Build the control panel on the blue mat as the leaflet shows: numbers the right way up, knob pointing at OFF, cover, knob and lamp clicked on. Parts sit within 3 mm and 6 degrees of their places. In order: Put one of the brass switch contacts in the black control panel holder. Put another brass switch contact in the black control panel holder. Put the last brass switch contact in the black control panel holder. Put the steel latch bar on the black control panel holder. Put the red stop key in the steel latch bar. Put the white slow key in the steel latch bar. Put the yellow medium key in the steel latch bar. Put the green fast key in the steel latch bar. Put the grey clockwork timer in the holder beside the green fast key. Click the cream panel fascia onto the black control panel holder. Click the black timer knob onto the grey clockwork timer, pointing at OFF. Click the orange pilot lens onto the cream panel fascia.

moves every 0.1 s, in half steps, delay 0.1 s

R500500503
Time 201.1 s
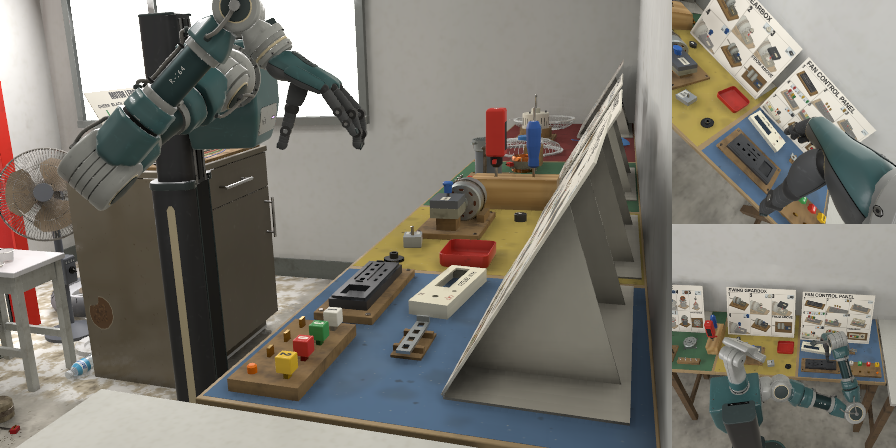C514 R491532516500600500599500484096t515488623i521606624m504606625r487607622l472604602e407538519

B500500494
B500502479
R499498501 B500503460
B500505444
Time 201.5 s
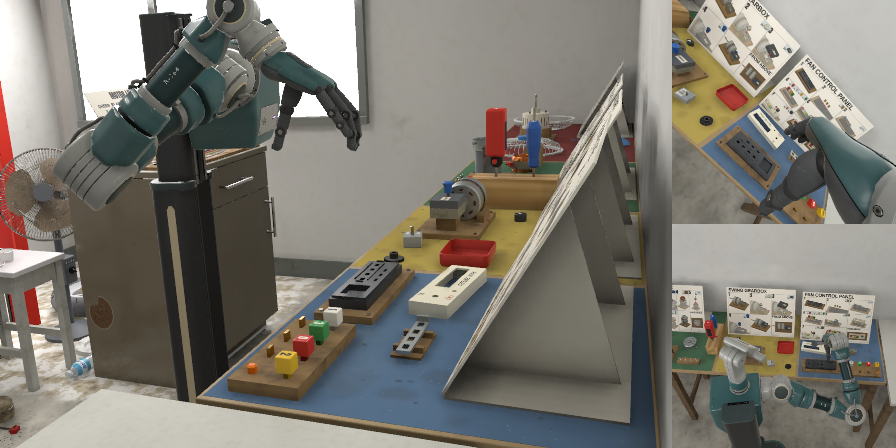C514 R487532514500600500598500480096t515488623i521606624m504606625r487607622l472604602e405538519

B500505438
B499505442
B499503455
B500502474
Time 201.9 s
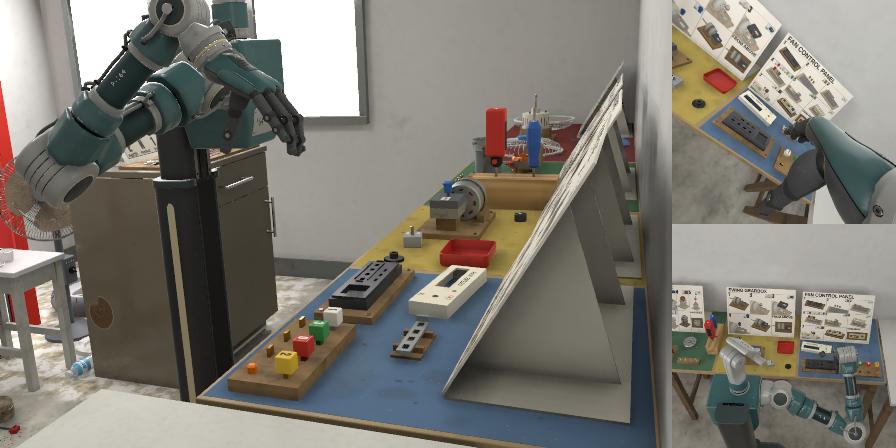C514 R467532509500600500594500465096t515488623i521606624m504606625r487607622l472604602e387538527

hold
hold
hold
hold
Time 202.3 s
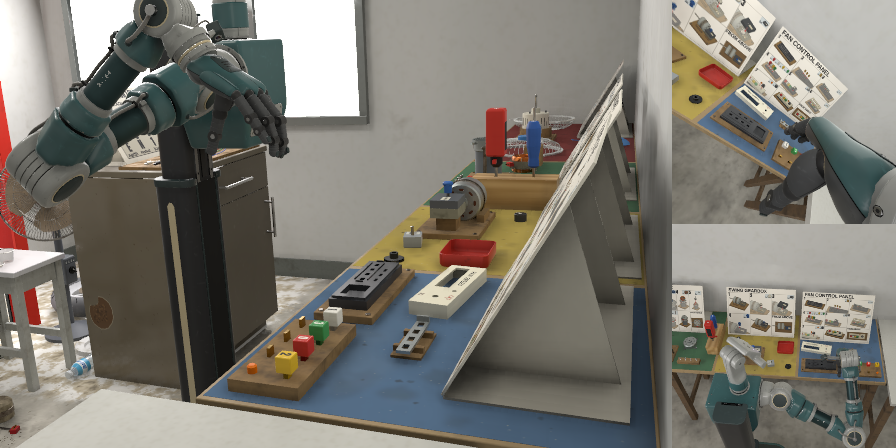C514 R464532509500600500593500462096t515488623i521606624m504606625r487607622l472604602e382539530

hold
hold
hold
R505500503500498500500
R511500504501496498500
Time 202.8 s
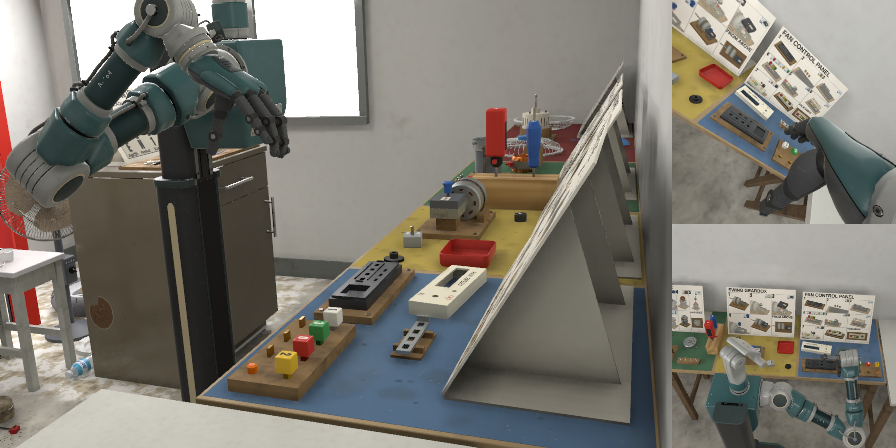C514 R464532509500600500593500462096t515488623i521606624m504606625r487607622l472604602e382538530

R517500506501496498500e510506495
R522500506501494498500e518508490
R526500507502492497500e521508489
R531502507502490497500e522504487
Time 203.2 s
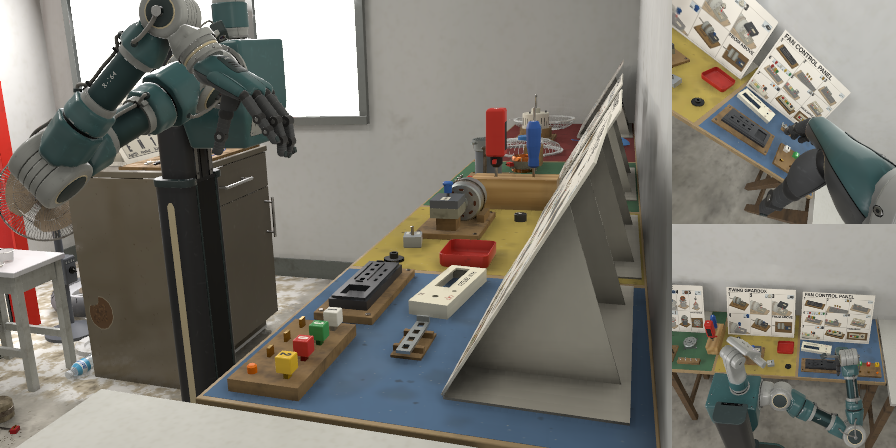C514 R467532509501600501594500465096t515488623i521606624m504606625r487607622l472604602e384539529

R536500510502490497500e523504486
R539500512502488497500e525506485
R544498512502488497500e529502482
R546498513502486497500e532500482
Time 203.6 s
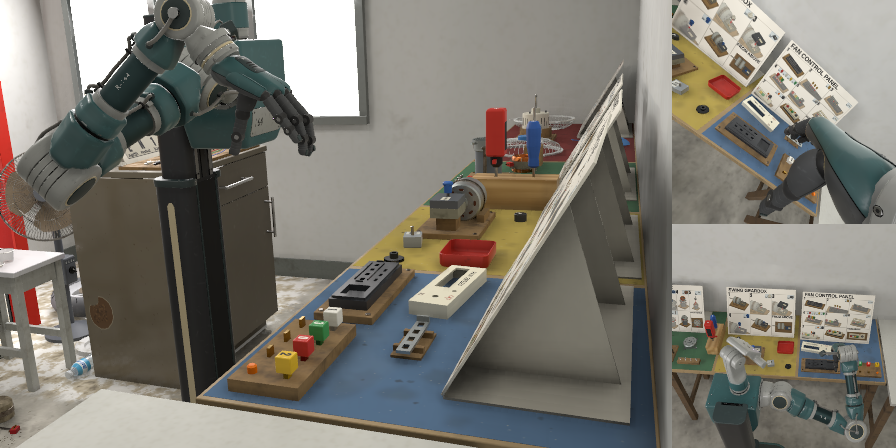C514 R475532511503600503596498473096t515488623i521606624m504606625r487607622l472604602e391539524

R549496515502486497500e536500479
R549496515500484496500e537498480
R552494515499484497500e534490478
R551492516498484499500e537488478
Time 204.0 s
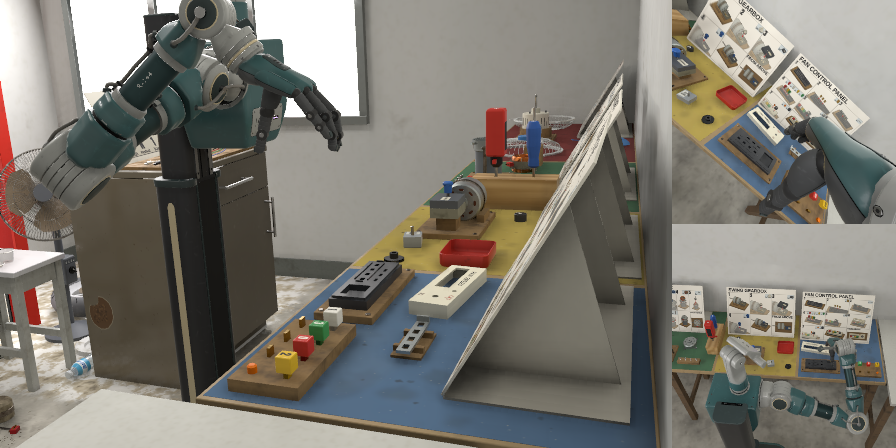C514 R484532513504600504598497481096t515488623i521606624m504606625r487607622l472604602e396538521

R551490516497486498500e538484479
R549490515497486498500e535484481
R546490513496488500500e532478482
R542490511495488501500e532476482
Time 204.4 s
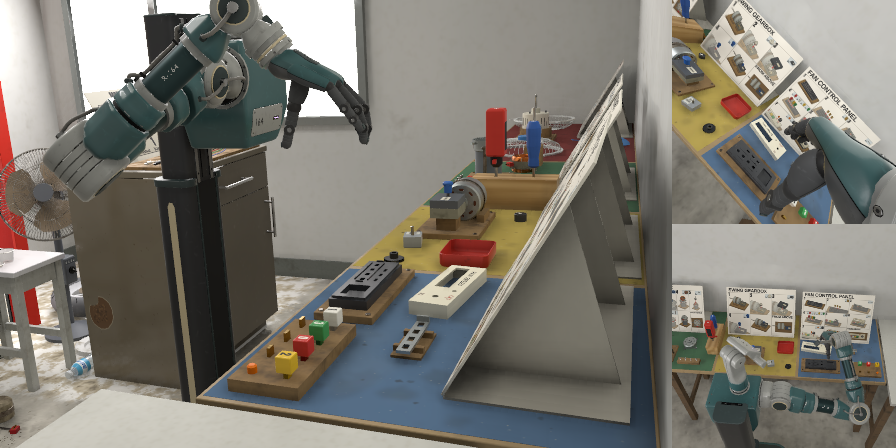C514 R495530515504600503600496493096t515488623i521606624m504606625r487607622l472604602e405532515

R540488508495490501500e526472483
R535488504495492501500e520472486
R531488500492494502500e519470488
R525490494492496502500e512470491
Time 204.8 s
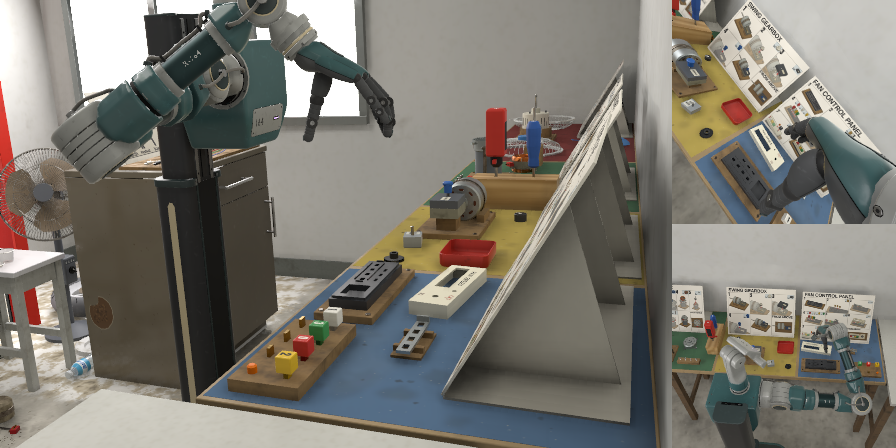C514 R502529516503600500600497499096t515488623i521606624m504606625r487607622l472604602e409526512

R522490487492498502500e511468493
R516492481492500502500e503468495
R512492477491502504500e500464496
R503494472492504505500e492460498
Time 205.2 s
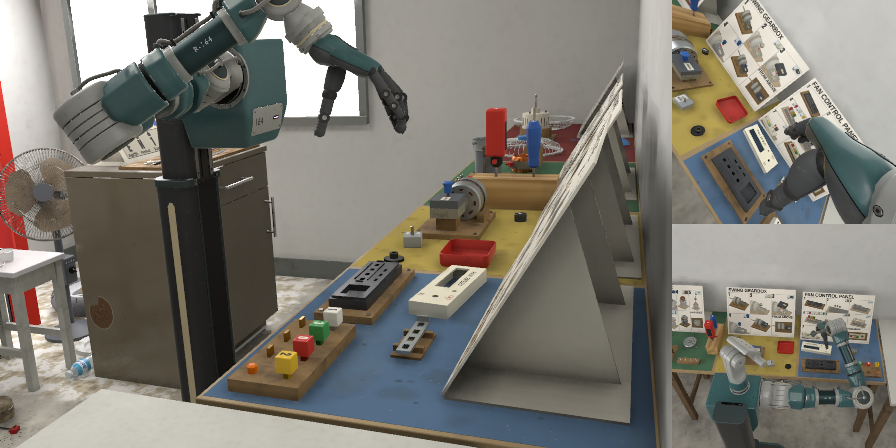C514 R506527513500600494600500501096t515488623i521606624m504606625r487607622l472604602e411519511

R497494466493508503500e481458500
R490496462495510501500e475464503
R485498459495510501500e473468507
R480500455496510502500e472472509
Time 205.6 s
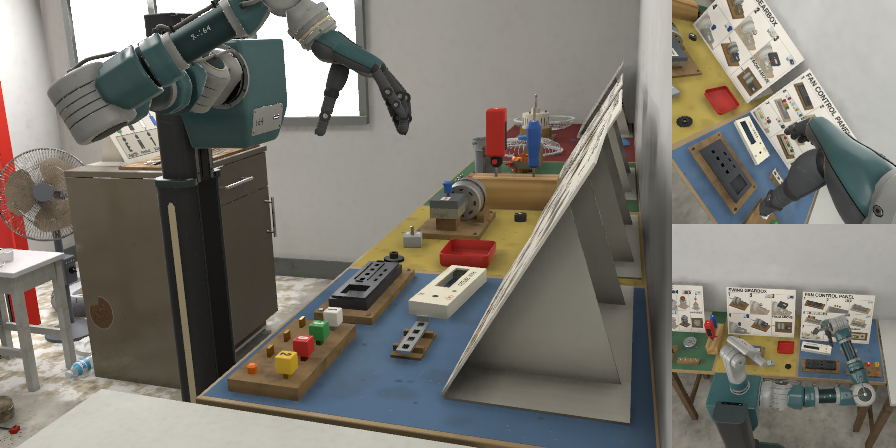C514 R506526505497599489600502496096t515488623i521606624m504606625r487607622l472604602e409512511

R476502455497512501500e468472511
R472504453498514499500
R468508453498514499500
R465510453500514500500e463474515
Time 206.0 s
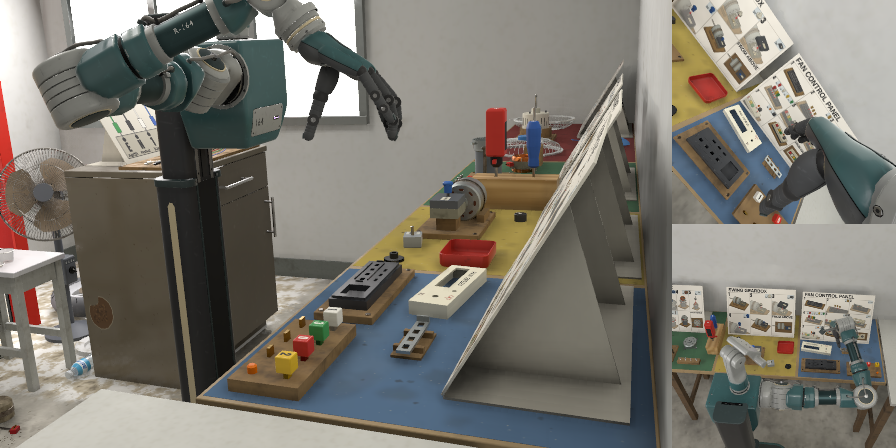C514 R501527496496599488599503488096t515488623i521606624m504606625r487607622l472604602e403507513

R465512458503514499500
R465516461504514498500e471504510
R464518462504514498500e474522508
R467520466505512496500
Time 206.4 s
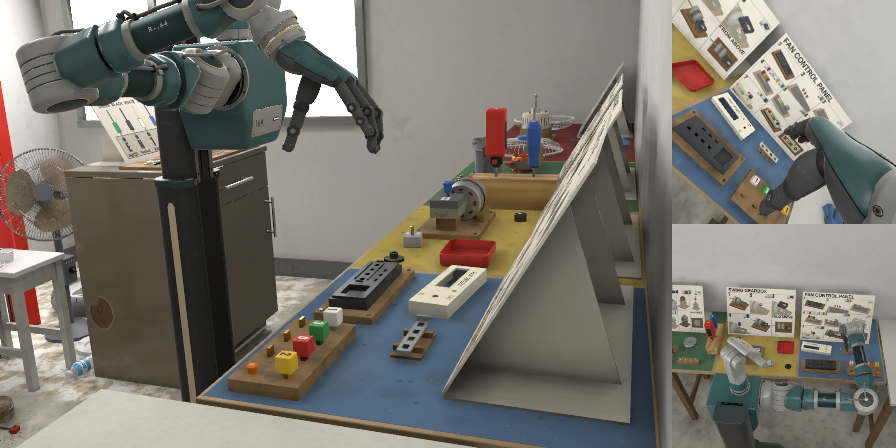C514 R494530487495599490598503478096t515488623i521606624m504606625r487607622l472604602e397502516

R466526468504512498500e477524507
R468524472504512498500
R474522477504510498500
R475526480505508499500
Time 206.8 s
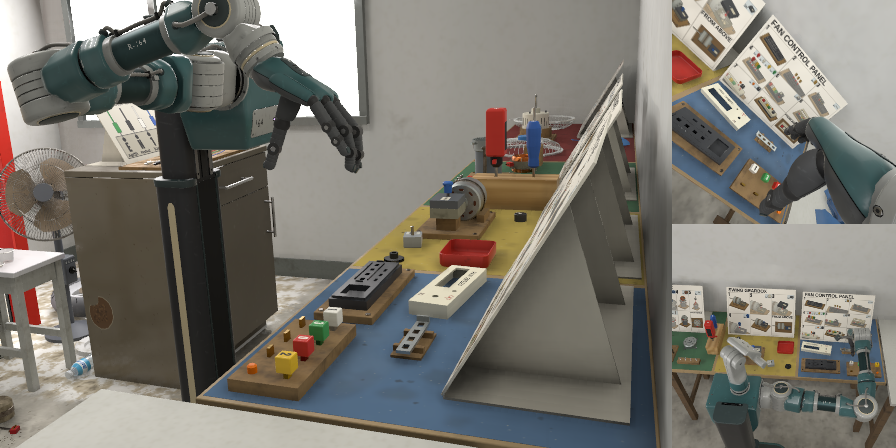C514 R487534480497600493595501470096t515488623i521606624m504606625r487607622l472604602e392507518

R477524484505508499500
R481520489505506496500
R485518491504506498500
R488516493504504498500
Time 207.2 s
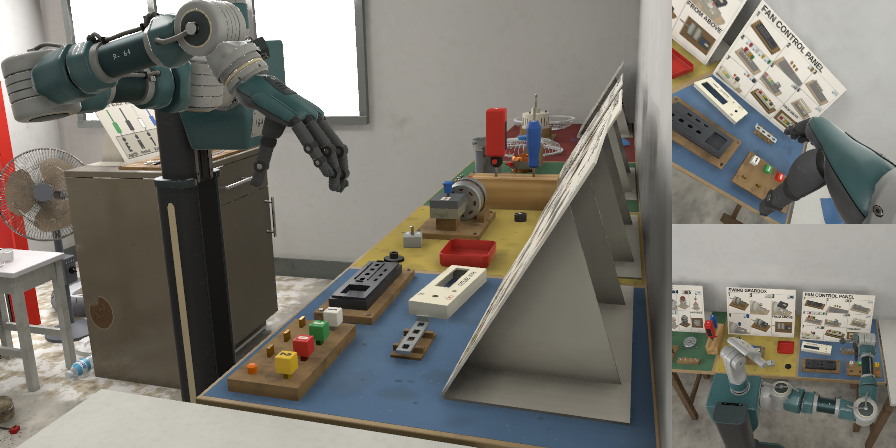C514 R483540476498600497594501465096t515488623i521606624m504606625r487607622l472604602e389506520

R491512495
R492510498501502498500
hold
R496502502501502498500
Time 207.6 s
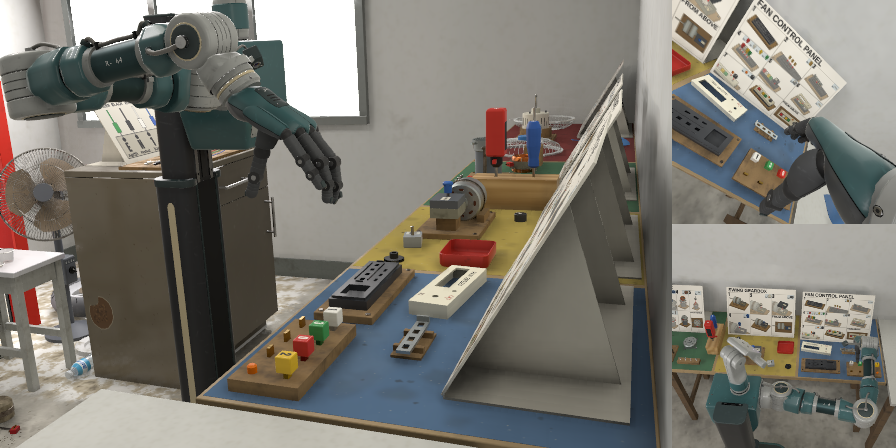C514 R481543474500600499593500463096t515488623i521606624m504606625r487607622l472604602e387506521

hold
Re508530495
R501498503
hold
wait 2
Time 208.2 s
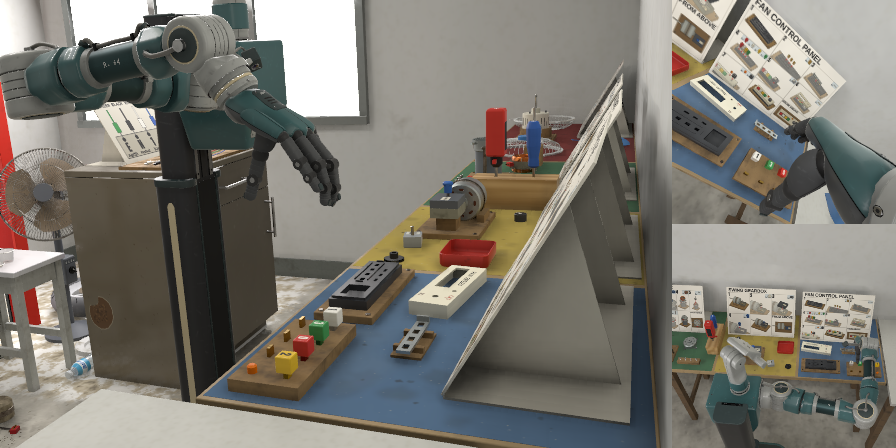C514 R481543474500600500593500462096t515488623i521606624m504606625r487607622l472604602e387506521

hold
R499500506
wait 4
Ri499500500m500495500r500499500
Ri497500500m500471496r500482501l500495503
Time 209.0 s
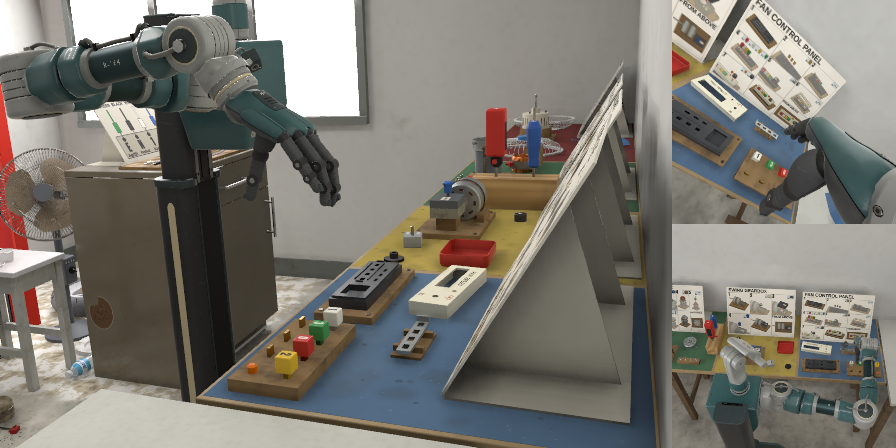C514 R481543475500600500593500462096t515488623i521606624m504606625r487607622l472604602e386506521

Ri495500500m501446477r501452490l503467506
Ri495500500m502447460r502437461l507440489
Rm502468455r502455449l507442460
Rr501481459l502469454
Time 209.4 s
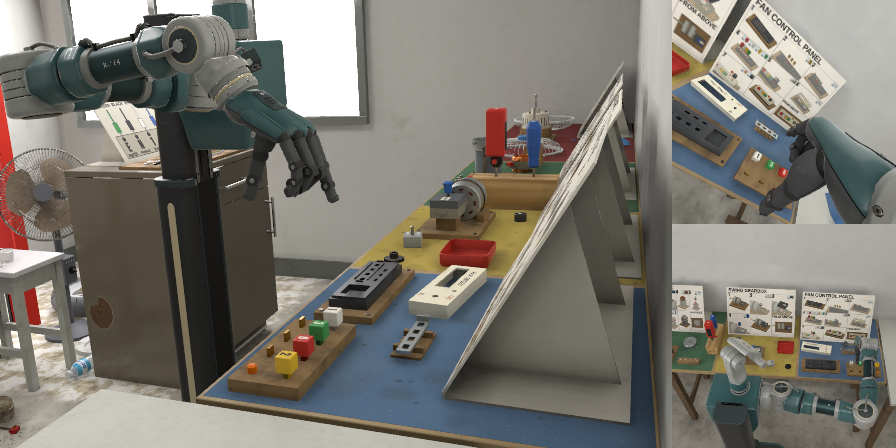C514 R480543475500600500593500462073t515488623i515605624m506546588r489542588l478545592e386506521

Rm500499489r501497483l500494469
Rm500499496r501500496l501501489
Ri500498501r500501495l501501496
R501506503500502500500t500506502i500488502
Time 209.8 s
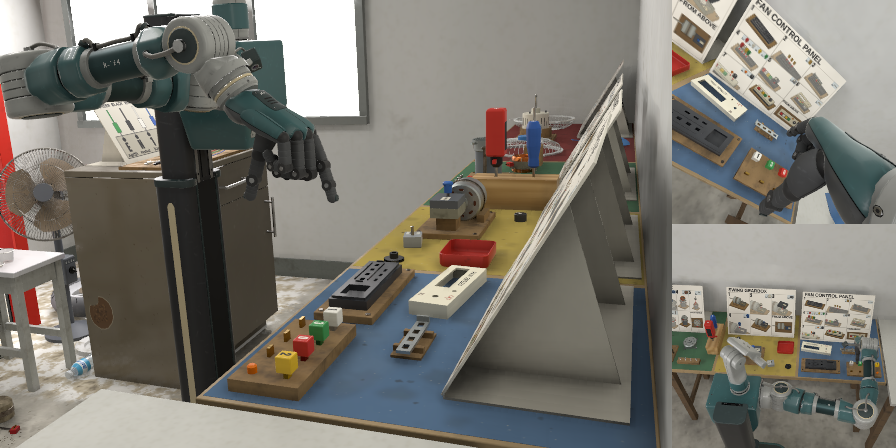C514 R481543475500600500593500462072t515488623i515605624m506544575r490540570l478539561e386506521

R499518502500506500500t500511501i500483501r500500497
R499542502500508500500t500511501
R498566503500508500500t500511500i500490500
R498588503500506500500t500511500i500489500
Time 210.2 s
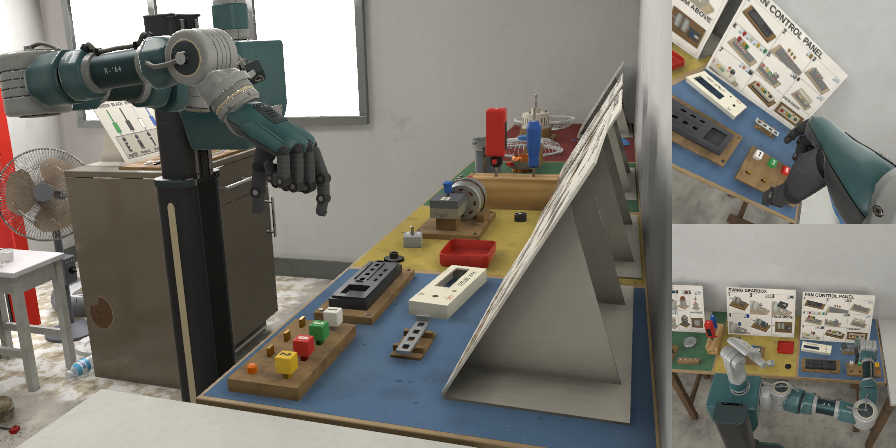C514 R481549474500600500591500459053t515499625i515588625m506543574r490540566l479539560e386505522

R497602501500506500500t500512500i500487500
R499600502t500511500i500488500
R498588503t500510500i500488500
R500564504t500510500i500489500
